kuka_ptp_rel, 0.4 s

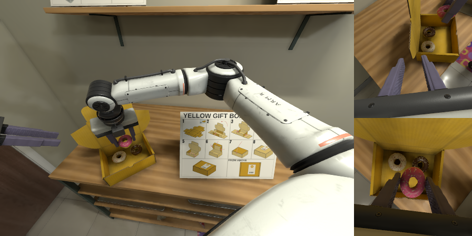R joints 98 12 -98 86 81 -80 75, 541 -9 986, 31 -1 -95, 0 -100 1, 57. L joints 74 43 -58 62 107 -81 -60, 619 214 1040, 18 -67 -72, -97 -26 0, 39. Torso joints 394. Base. Head -29 39. Camera 145 -41 1375, 68 -37 -63, -48 -88 0

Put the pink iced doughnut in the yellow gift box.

R: PTP_REL {A1 -6.55, A2 -7.91, A3 -4.76, A4 -4.23, A5 -5.72, A6 5.72, A7 4.17}
R: GRIP(54.6)
L: PTP_REL {A1 0.26, A2 -0.04, A3 0.01, A4 -0.08, A5 0.02, A6 -0.20, A7 0.13}
SET_torso({t1 -2.4})
